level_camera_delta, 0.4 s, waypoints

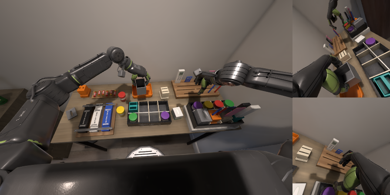R 293 419 350, 0 100 0, 19 0 98, 57, tips 15 11 125, 24 83 126, 6 83 126, -10 40 66, -22 39 59. L -35 452 412, 0 100 0, -99 0 -17, 53, tips 15 -12 125, 24 -80 126, 6 -80 125, -10 -42 56, -22 -42 51. Base. Head -3 56. Camera 620, 0 83 56, 100 0 0

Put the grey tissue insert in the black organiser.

R500500500500500500499t500500500i500501500r500500500l501501500 L632510414499512500485t501481498i499509499m500510498r500500501l500500500 B500500500 E500500
